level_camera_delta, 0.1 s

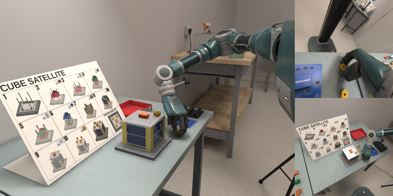R 114 406 832, -1 100 0, 41 0 -91, 20, tips 15 30 124, 24 64 125, 5 65 125, -10 43 56, -22 42 51. Base. Camera 420, 0 31 95, 100 1 0

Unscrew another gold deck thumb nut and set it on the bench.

R500501500500500500508t500495500i499504500m500505500r500500500l500500500 B500500500
